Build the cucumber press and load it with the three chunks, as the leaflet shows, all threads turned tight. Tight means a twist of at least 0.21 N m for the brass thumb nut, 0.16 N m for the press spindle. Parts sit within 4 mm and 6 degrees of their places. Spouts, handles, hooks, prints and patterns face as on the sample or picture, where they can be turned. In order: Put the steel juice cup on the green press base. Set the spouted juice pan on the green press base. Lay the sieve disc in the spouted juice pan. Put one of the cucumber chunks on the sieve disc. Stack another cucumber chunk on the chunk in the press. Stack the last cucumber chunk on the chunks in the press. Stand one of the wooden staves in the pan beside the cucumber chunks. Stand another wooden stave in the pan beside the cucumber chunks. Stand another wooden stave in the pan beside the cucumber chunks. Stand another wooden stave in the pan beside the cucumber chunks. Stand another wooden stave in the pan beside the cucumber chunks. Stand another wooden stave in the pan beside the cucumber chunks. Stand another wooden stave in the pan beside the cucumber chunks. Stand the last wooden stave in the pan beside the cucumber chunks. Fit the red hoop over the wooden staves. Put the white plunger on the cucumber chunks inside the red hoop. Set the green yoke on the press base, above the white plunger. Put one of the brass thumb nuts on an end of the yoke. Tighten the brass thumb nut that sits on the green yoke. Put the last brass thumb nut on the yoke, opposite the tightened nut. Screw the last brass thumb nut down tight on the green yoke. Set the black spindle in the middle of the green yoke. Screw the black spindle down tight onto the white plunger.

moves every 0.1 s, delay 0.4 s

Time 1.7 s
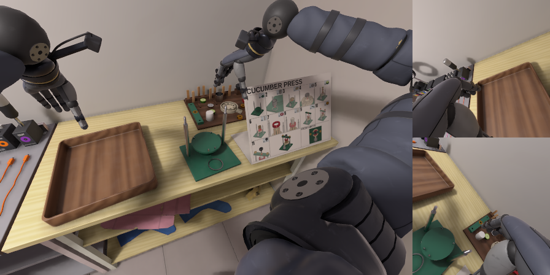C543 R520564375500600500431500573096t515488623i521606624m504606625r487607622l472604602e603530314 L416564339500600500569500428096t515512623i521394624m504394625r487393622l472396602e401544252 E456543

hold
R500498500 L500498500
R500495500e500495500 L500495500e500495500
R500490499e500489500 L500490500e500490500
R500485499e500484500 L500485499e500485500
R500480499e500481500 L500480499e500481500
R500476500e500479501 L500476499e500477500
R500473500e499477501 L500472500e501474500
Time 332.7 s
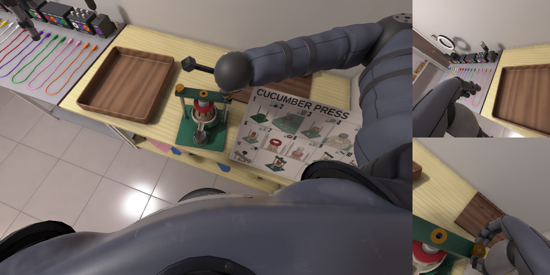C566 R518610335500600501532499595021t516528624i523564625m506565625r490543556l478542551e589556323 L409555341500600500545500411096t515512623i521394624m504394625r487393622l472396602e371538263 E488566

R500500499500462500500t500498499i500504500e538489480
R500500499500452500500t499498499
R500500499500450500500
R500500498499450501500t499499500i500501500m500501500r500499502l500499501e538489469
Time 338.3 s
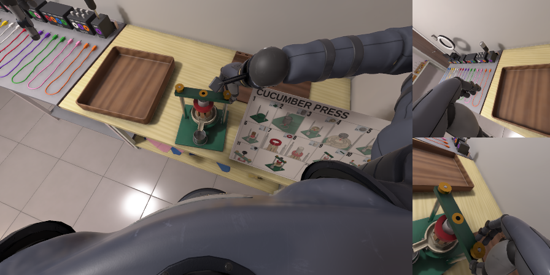C566 R518609335500600500464499593035t515521624i524571626m505571626r490541563l478540557e608551312 L409555341500600500545500411096t515512623i521394624m504394625r487393622l472396602e371538263 E488566

R499500501t500499500i500494500m500494500
R499500501500502500500t500499500i500494500
Rt500501500i500498500m500499500
R500500499500502500500t502518496i499493498m500494497r500500499l500500499
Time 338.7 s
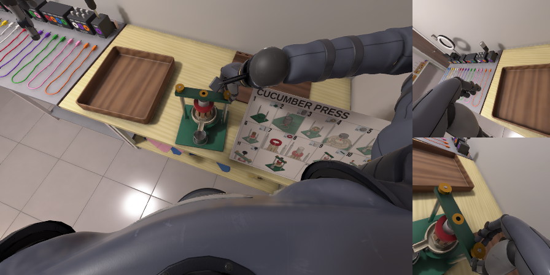C566 R518609335500600500465499593026t515525624i524566626m506567625r490541566l479539560e608551312 L409555341500600500545500411096t515512623i521394624m504394625r487393622l472396602e371538263 E488566

Rt504533488i497487494m499487493r500500497l500500497
R500500499500503500500t504537485i497483493m499484492l501500497
R500500500500509500500t503529490i497486495m500487494r500500497
R500500501500515500500t502527490i498486495r500500497l501501497
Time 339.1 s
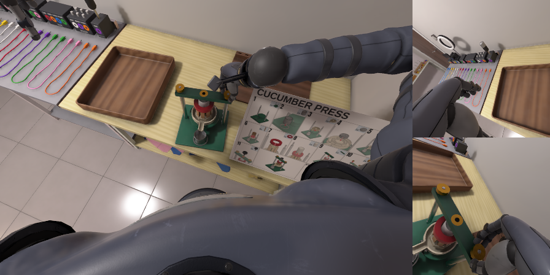C566 R518609335500600500467499594024t514523625i524562626m506564626r490541566l479539560e607551312 L409555341500600500545500411096t515512623i521394624m504394625r487393622l472396602e371538262 E488566

R499500501500518500500m500486494
R499500500500518500500r500500497l500500498e481502513
R500500500500512500500i498489496r500500497l500500498
Rt505531488i497487495m498483492l500500498
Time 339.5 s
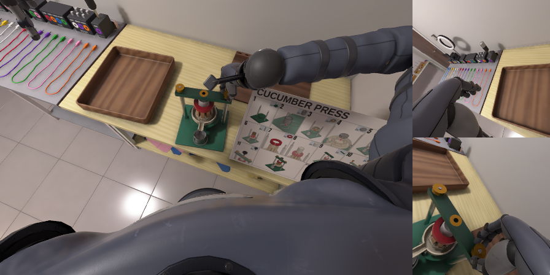C566 R518609335500600500476499597020t515528624i524561625m506564625r490540562l479539556e606552313 L409555341500600500545500411096t515512623i521394624m504394625r487393622l472396602e371538263 E488566

Rt507535485i497486494m498481491r500501498l500501498
Rt508538482i497484493m498479489
R501500500500501500500i497484493r499501499l500501499
R501500501500506500500r499501499l500501499
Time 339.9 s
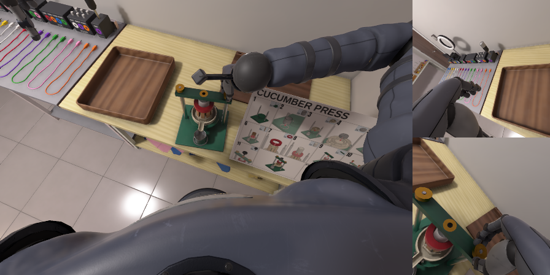C566 R517610335499600501496499600019t512528624i524559625m507564625r491540558l479540553e599553318 L409555341500600500545500411096t515512623i521394624m504394625r487393622l472396602e371538262 E488566

R501500501500512500500
R500500501500515500500
R501500501500516500500t509537482r500501499
R501500501500516500500
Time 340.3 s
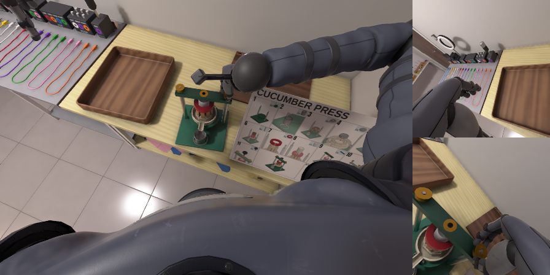C566 R517610335499600501497499600018t512529623i524559625m504564625r490541557l479541552e599553318 L409555341500600500545500411096t515512623i521394624m504394625r487393622l472396602e371538263 E488566

R501500501499515499500
R501500501499510499500t512537483i497486494m501478489e490500505
R501500501500504500500
hold
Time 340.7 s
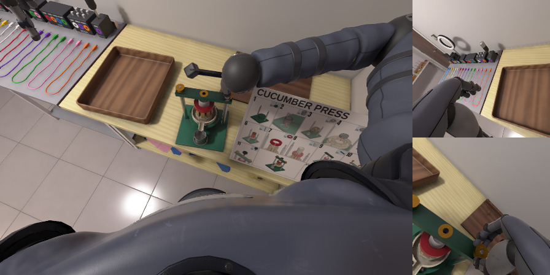C566 R517610335499600501518499598017t510529623i524558624m504565625r490542556l478541551e594555321 L409555341500600500545500411096t515512623i521394624m504394625r487393622l472396602e371538262 E488566

R501500500
R500500500500502500500t512538482
R500500501500507500500e492496504
R501500501500512500500e488489507
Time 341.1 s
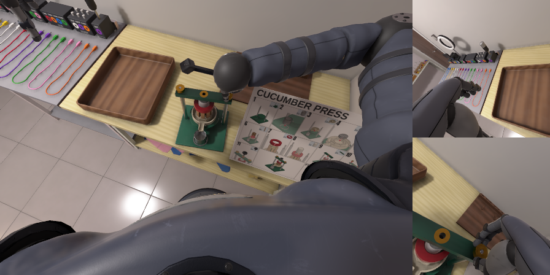C566 R517610335500600501529500596017t511529623i525557624m507565625r490543556l478541551e589556323 L409555341500600500545500411096t515512623i521394624m504394625r487393622l472396602e371538263 E488566

R501500501500510500500t513538482i496487494m497477489
hold
Rt515538481
Rt513538482i497486494m507481490
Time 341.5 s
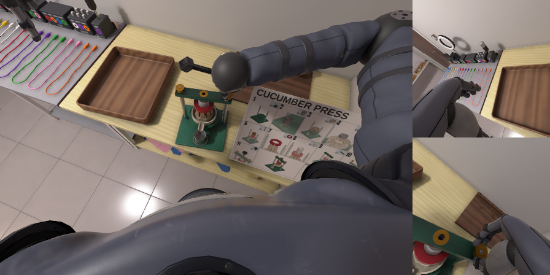C566 R517610335500600501536499593017t510529623i525557624m508565625r490543556l478541551e587554325 L409555341500600500545500411096t515512623i521394624m504394625r487393622l472396602e371538263 E488566

Rt509529489i498489495m506485492
R501500501t502510498i499496499m501494498
R500500501t497500500i499499500m495499500e499495500
Rt498498500i499501500m497501500e500494500
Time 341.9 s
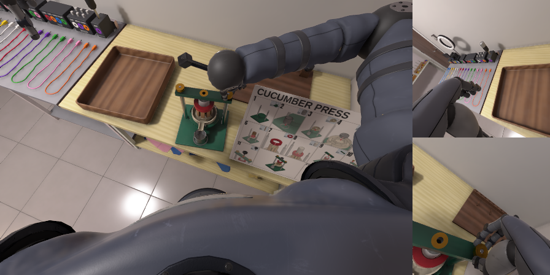C566 R517609335500600501540499592017t514529623i524558624m501563625r490543556l478541551e586553325 L409554341500600500545500411096t515512623i521394624m504394625r487393622l472396602e371538263 E488566

Rt499498499i499502499m498503499
Rt500498499i500504499m498504499
Rt501492500i500513501m501510501r500500503l500500503
Rt502493501i500515501m504508501r500499504l500499503
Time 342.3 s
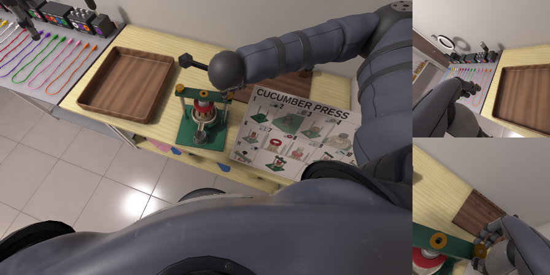C566 R517610335500600501540499592021t513526624i524560625m500564625r490543556l478541551e586553325 L409555341500600500545500411096t515512623i521394624m504394625r487393622l472396602e371539262 E488566

Rt502496501i500510501m506505501r500498507l501498506
Ri500502500r500499504l500499503
R500495499t501501500m503501500r500501503l500500503e499491501
R501488499t501499500i500501500m502503500r500500502l500500502e500480502
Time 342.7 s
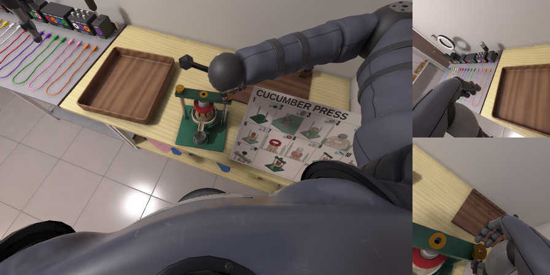C566 R517611335500600501540499591038t513519624i524572625m500573625r490542558l478541553e586553325 L409556341500600500545500411096t515512623i521394624m504394625r487393622l472396602e370539262 E488566

R500480500t501492500i500508500m502509500r500500502e499472501 Le501504502
R500475501m501508500e501469500
R506479507500501500500r500499501l501500501e508476496
R515489513500502500500t500498500r500499501
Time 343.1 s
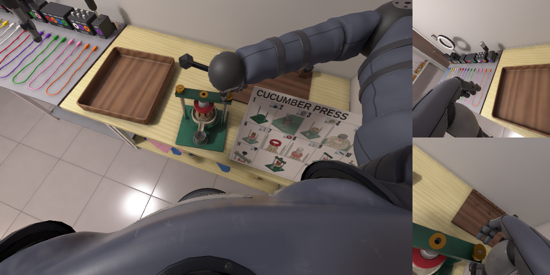C566 R518608335500600501540499592041t515519624i524575625m505575625r490542563l478540557e586548325 L409555341500600500545500411096t515512623i521394624m504394625r487393622l472396602e371538262 E488566

R527499522499504500500r500499501
R535506530500505500500l500499501
R540511533500505500500
R541512533500505500500e531503480
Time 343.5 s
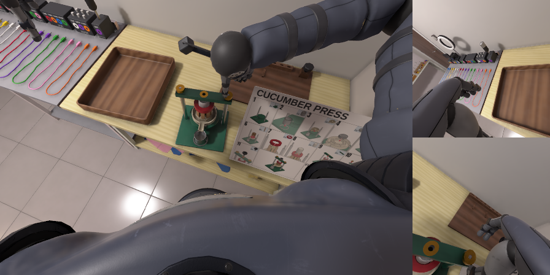C566 R521600338500600501542499591057t515511624i524582625m506583625r490540565l479540559e589539324 L409555341500600500545500411096t515512623i521394624m504394625r487393622l472396602e371539263 E488566

R541512533500505500500e528506480
R541512533501505500500
R541512533501506500500
R542512534501506500500
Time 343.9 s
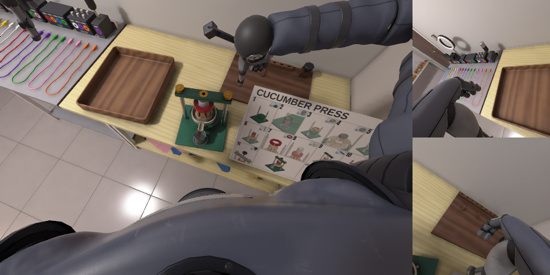C566 R534603349500600500547500588057t515511624i524583625m506583625r490540566l479539560e599541318 L409555341500600500545500411096t515512623i521394624m504394625r487393622l472396602e371539262 E488566

R542513533500505500500
R542512532500505500500
R542513530501505500500e508502492
R543514529501505500500
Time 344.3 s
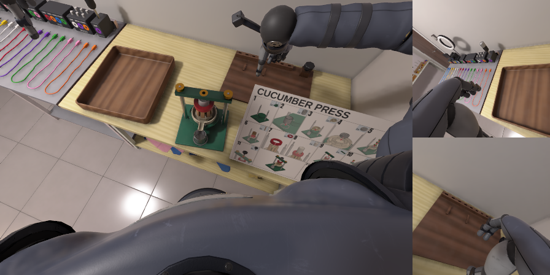C566 R554608365500600500555500584057t515511624i524583625m506583625r490540566l479539560e611544309 L409554341500600500545500411096t515512623i521394624m504394625r487393622l472396602e371538263 E488566

R544515527501505500500
R545515526500505500500
R546515525500505500500
R546516523501505499500e500504500
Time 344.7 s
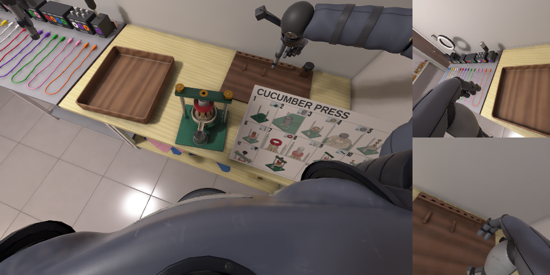C566 R572615379499600500561500579057t515511624i524583625m506583625r490540566l479539560e615546305 L409555341500600501545501411096t515512623i521394624m504394625r487393622l472396602e371539263 E488566

R546516522501505499500e497504503
R546515523501505500500e495505505
R546517522500505500500
R546518521500505500500
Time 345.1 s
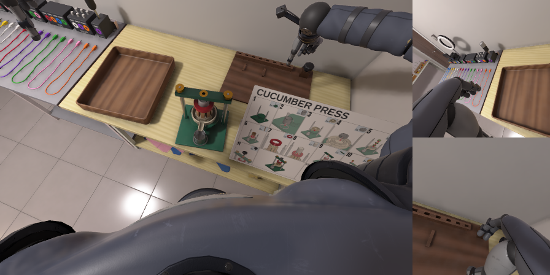C566 R589620388499600499566501575057t515511624i524583625m506583625r490540566l479539560e616548304 L409555341500600500545500411096t515512623i521394624m504394625r487393622l472396602e371539263 E488566

R539521519501504500500
R531526515501503500500
R517524509
R506519504
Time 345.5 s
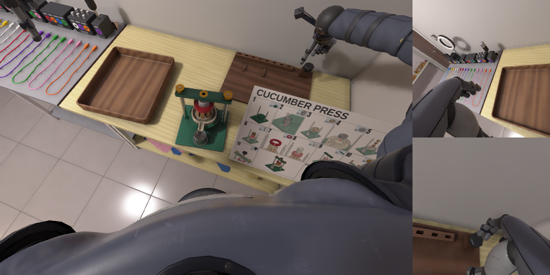C566 R609628398500600500571501570057t515511624i524583625m506583625r490540566l479539560e614551306 L409555341500600500545500411096t515512623i521394624m504394625r487393622l472396602e371539263 E488566

R500510501
R500504500
hold
hold
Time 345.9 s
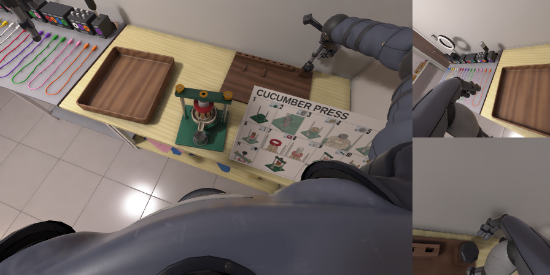C566 R620637403499600500573501568057t515511624i524583625m506583625r490540566l479539560e608558310 L409555341500600500545500411096t515512623i521394624m504394625r487393622l472396602e371539262 E488566

R499504500
R499508500500499499500
R499511500
R499512500
R500511500
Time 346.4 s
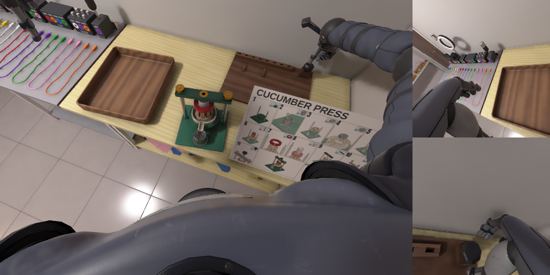C566 R621640403499600500573500568057t515511624i524583625m506583625r490540566l479539560e606560311 L409555341500600500545500411096t515512623i521394624m504394625r487393622l472396602e371539263 E488566

R500509500
R500505500
hold
hold
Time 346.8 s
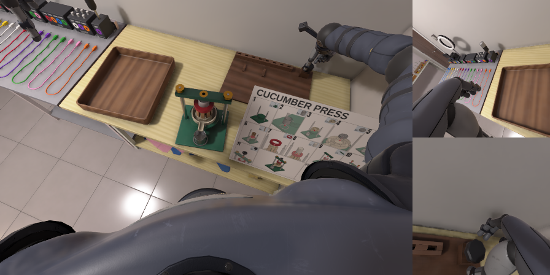C566 R620644403500600500573500569057t515511624i524583625m506583625r490540566l479539560e605562312 L409555341500600500545500411096t515512623i521394624m504394625r487393622l472396602e371539263 E488566

Rt500505500i500496500m500496500
Ri500495500m500495500
Rt500505500i500495500m500495500
Rt500504500i500495500m500495500
Rt500504500i500495500m500495500
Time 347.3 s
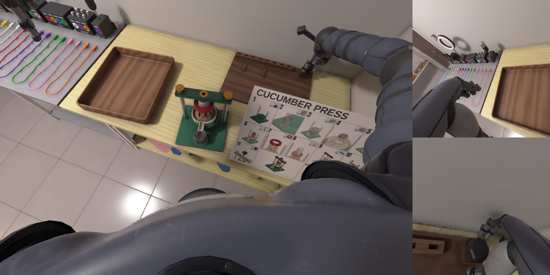C566 R620646403500600500573500569057t515511624i524582625m506583625r490540566l479539560e604563313 L409555341500600500545500411096t515512623i521394624m504394625r487393622l472396602e371539263 E488566

Rt500504500i500495500m500495500
Rt500499500i500495500m500498500
Rt500506499i499497500m500497499l500500499
Rt501515498i499495499m500494498r500500497l501500497
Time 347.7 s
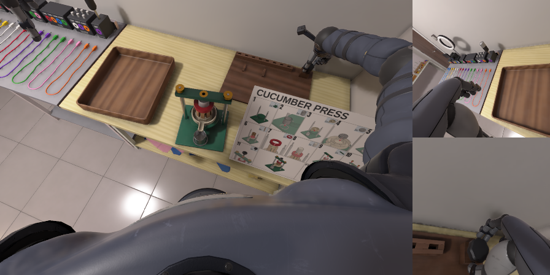C566 R620646403500600500573500569044t515517624i524576625m506576626r490540566l479539560e604563313 L409555341500600500545500411096t515512623i521394624m504394625r487393622l472396602e371539263 E488566

Rt501521496i499492498m500491497
Ri499491498r500500497l501501497
Rt501521495i499489498m500489497r500500497l501501497
Rr500500497
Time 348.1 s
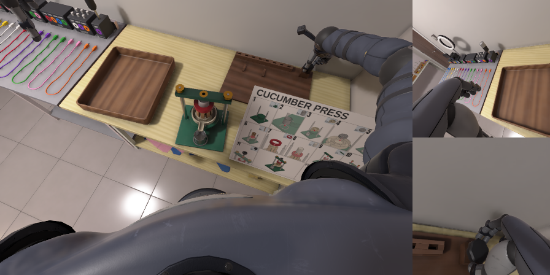C566 R620646403500600500573500569042t515517624i524573626m506574626r490540566l479539560e604563313 L409555341500600500545500411096t515512623i521394624m504394625r487393622l472396602e371539263 E488566

Rr500500497l500500498
hold
R500499500r500501497l500500498
R500493500
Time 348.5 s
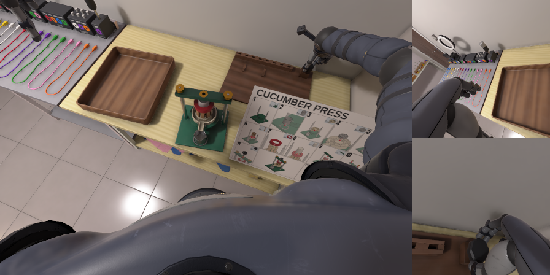C566 R620646403500600500573500569039t515520624i524573625m506574625r490540562l479539556e604563313 L409555341500600500545500411096t515512623i521394624m504394625r487393622l472396602e371539263 E488566

R500486500
R500479500r499501499l500501499e508485497
R499476499
R495476497500498500500
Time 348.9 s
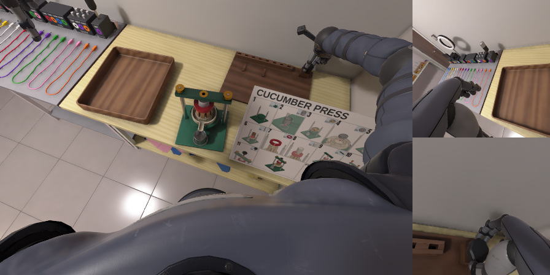C566 R620646403500600500573500569039t515520624i524573625m506574625r490540558l479540553e604563313 L409555341500600500545500411096t515512623i521394624m504394625r487393622l472396602e371539263 E488566

R487479495500495500500r500501499l500501499
R473482492500490500500
R460482488500485500500
R452482485500482500500
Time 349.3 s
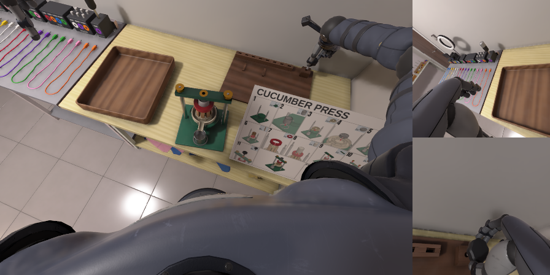C566 R620637403500600500573499569039t515520624i524573625m506574625r490541557l478541552e607558311 L409555341500600500545500411096t515512623i521394624m504394625r487393622l472396602e371539263 E488566

R449482484499481501500e511488489
R448482484499481501500e507489493
R448482483499481500500e505492495
R448482483500481500500e504493496
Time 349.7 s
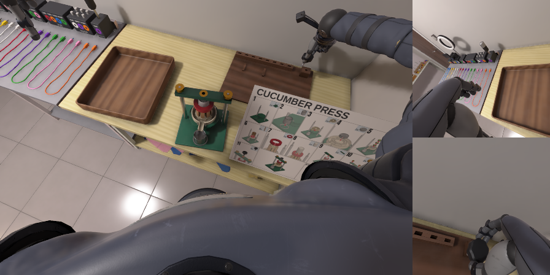C566 R604628398501600501557499582039t515520624i524573625m506574625r490542556l478541551e614552305 L409555341500600500545500411096t515512623i521394624m504394625r487393622l472396602e371538263 E488566

R450482484500481500500e502493498
R453483484500480501500e501493500
R455484484499480501500
R459486483499480500500
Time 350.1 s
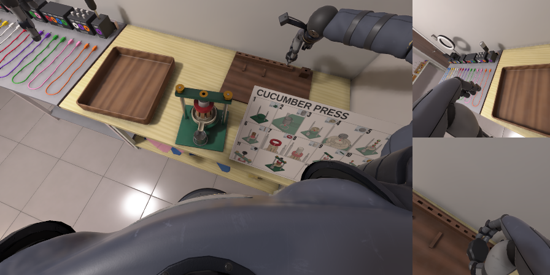C566 R582620391501600501532499595039t515520624i524573625m506574625r490542556l478541551e617548303 L409555341500600500545500411096t515512623i521394624m504394625r487393622l472396602e371539263 E488566

R462487484500480500500
R466490483500480500500
R470490483500480501500
R474491484500481501500
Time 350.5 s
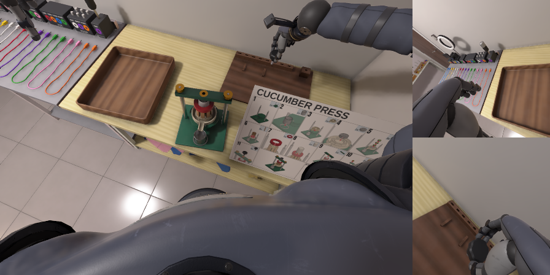C566 R563613384500600500503500600039t515520624i524573625m506574625r490542556l478541551e617546303 L409555341500600500545500411096t515512623i521394624m504394625r487393622l472396602e371539263 E488566

R476492484500481500500
R477494484499480500500t502520495r500501500e500494500
R479494484499480500500
R479494483500480500500
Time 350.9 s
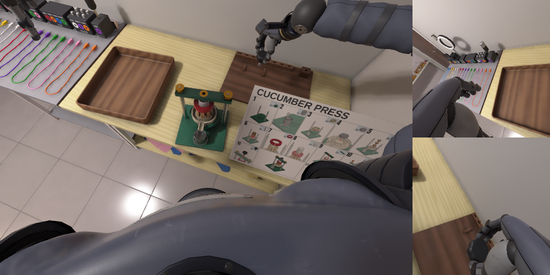C566 R550609377500600501475499597039t515520624i524573625m506574625r490542556l478541551e617545302 L409555341500600500545500411096t515512623i521394624m504394625r487393622l472396602e371539263 E488566

R479495483500480501500
R479494484500481501500
R479494484500481500500
R479494484500480500500
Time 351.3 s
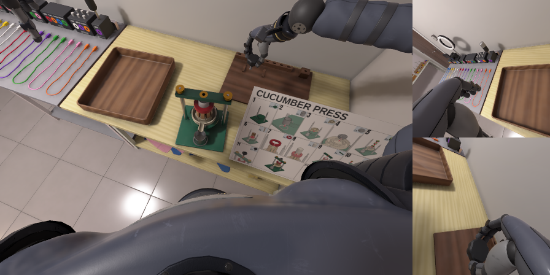C566 R542608371501600500451500587039t516520624i524573625m506574625r490543556l478541551e617544303 L409556341500600500545500411096t515512623i521394624m504394625r487393622l472396602e371539262 E488566

R479493484500480500500
R478493484500480500500
R478494483500480500500e493496507
R479495483499481500500
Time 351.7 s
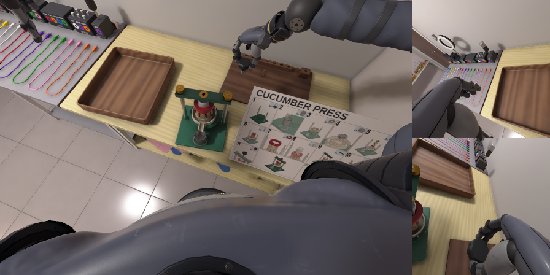C566 R532606364500600501425500567039t516520624i524573625m506574625r490543556l478541551e616544304 L409556341500600500545500411096t515512623i521394624m504394625r487393622l472396602e371539262 E488566

R479494484499481500500
R479493484500480500500
R479494484500480500500
R479494484500480500500
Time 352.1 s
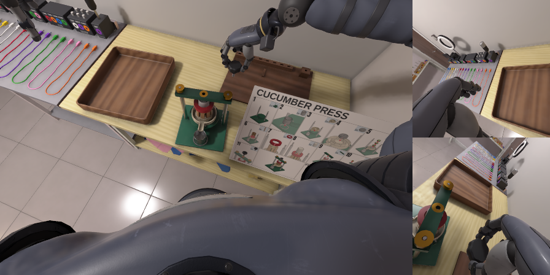C566 R523602358500600501411500545039t516520624i524573625m506574625r490543556l478541551e613542307 L409555341500600500545500411096t515512623i521394624m504394625r487393622l472396602e371538263 E488566

R479494484500480500500
R479494483500480500500
R479494483499481500500e482497513
R479494484499481500500
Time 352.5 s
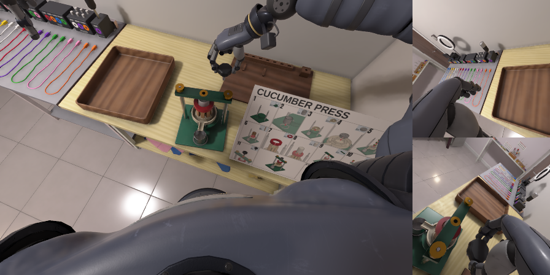C566 R514599351500600501402500518039t516520624i524573625m506574625r490543556l478541551e609542311 L409554341500600500545500411096t515512623i521394624m504394625r487393622l472396602e371538263 E488566

R480495485500482500500
R483498487500484500500
R488501490500488500500
R493507494500493500500
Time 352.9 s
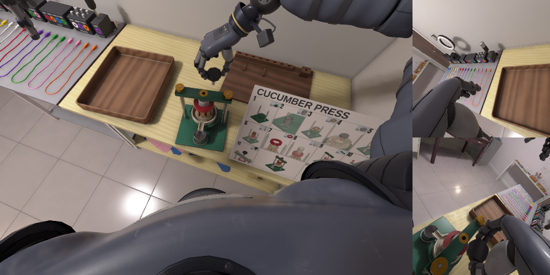C566 R504597343500600500401500485039t516520624i524573625m506574625r490543556l478541551e600542318 L409555341500600500545500411096t515512623i521394624m504394625r487393622l472396602e371538263 E488566

R497511497500497501500
R499509499
R500503500500500500500
R500500500
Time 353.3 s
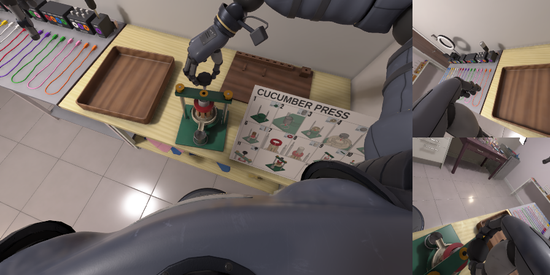C566 R499597339500600500405501467039t516520624i524573625m506574625r490543556l478541551e594543321 L409555341500600500545500411096t515512623i521394624m504394625r487393622l472396602e371538263 E488566

hold
hold
R501501499
R502502499
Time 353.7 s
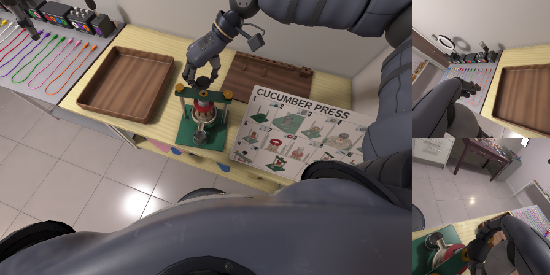C566 R498600338500600500406500467039t516520624i524573625m506574625r490543556l478541551e593545322 L409555341500600500545500411096t515512623i521394624m504394625r487393622l472396602e371538263 E488566

R501503500
R500503500
R500504500
R500503500
R500502500
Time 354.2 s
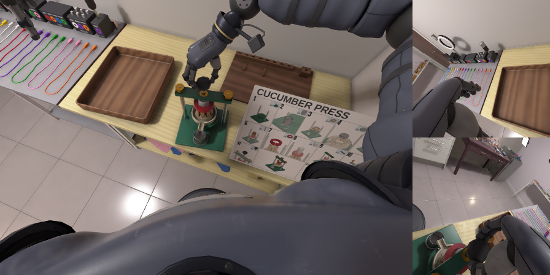C566 R499600338500600500406500467039t516520624i524573625m506574625r490543556l478541551e594545321 L409555341500600500545500411096t515512623i521394624m504394625r487393622l472396602e371538263 E488566

hold
hold
hold
R500501499
